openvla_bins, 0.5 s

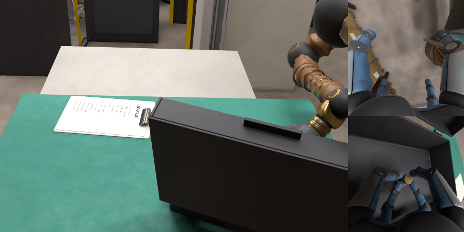R 250 169 1086, -68 72 12, -44 -54 71, 30, tips 0 -24 177, 27 0 179, 1 26 179, -24 0 178. L 424 277 583, -15 80 58, -51 -57 65, 195, tips 0 110 179, 110 0 179, 0 -110 179, -110 0 179. Camera 814, 5 -82 -56

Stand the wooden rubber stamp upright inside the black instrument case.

130 126 128 128 128 128 67 128 118 128 135 128 127 128 136 127 118 128 129 128 128 128 128 128 128 255 128 128 128 128 128 128 128 128 128 128 128 128
